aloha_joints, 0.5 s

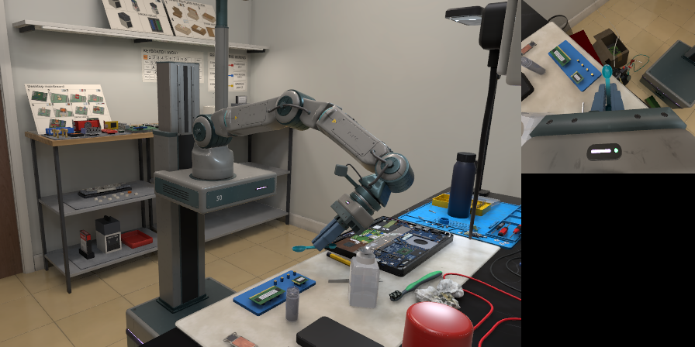R joints -2 70 -17 46 -21 90 -53, 662 -175 64, -44 -55 -71, -77 64 -2, 9. Torso joints 439. Base. Camera 1149 -848 409, -69 69 -23, 70 71 2
[-0.037, 1.229, -0.304, 0.797, -0.366, 1.574, -0.919, 0.08, 0.439, 0.000, 0.000, 0.000]

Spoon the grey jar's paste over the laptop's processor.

[0.171, 1.083, -0.237, 0.792, -0.096, 1.577, -0.698, 0.00, 0.439, 0.000, 0.000, -0.001]
